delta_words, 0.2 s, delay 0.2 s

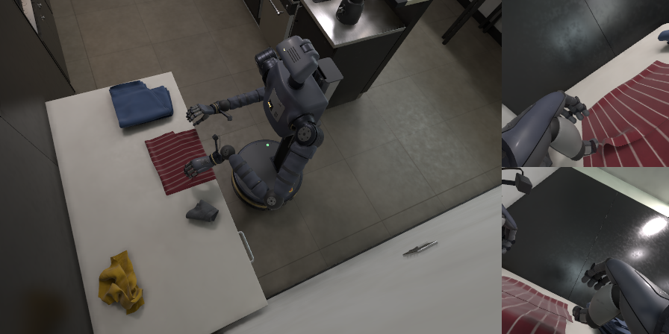R -162 1399 899, -72 35 -59, -34 -93 -15, 44, tips 15 17 124, 21 77 125, 4 76 125, -13 77 122, -28 79 109. L -142 1396 612, -42 91 -9, 83 42 36, 43, tips 15 -18 124, 21 -76 125, 4 -76 125, -13 -76 121, -27 -77 109. Base. Camera 2252, 10 90 42, 99 -11 0

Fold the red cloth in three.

R right 0 open 1t500501500i500500500m500500500r500500500l500500500 L right 19 down 13 away 19 tipnear 6 tipleft 12 close 8t500494500i500504500m500503500r500502500l500503500
